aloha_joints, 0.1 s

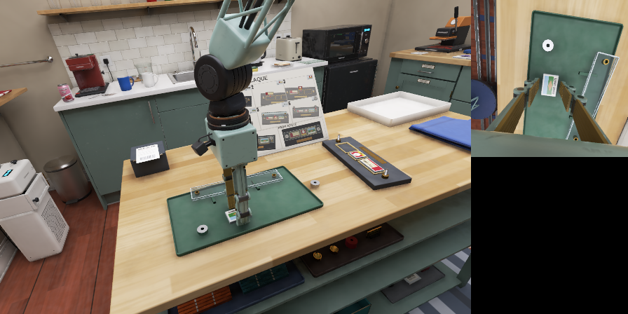R joints -32 59 83 0 38 -58, 795 479 33, 0 0 -100, 100 0 0, 58. Torso joints 225. Camera 331 615 464, 83 -26 -50, -34 -94 -9
[-0.558, 1.022, 1.456, 0.007, 0.665, -1.014, 0.33, 0.225]

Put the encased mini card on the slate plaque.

[-0.558, 1.022, 1.456, 0.007, 0.666, -1.014, 0.18, 0.225]
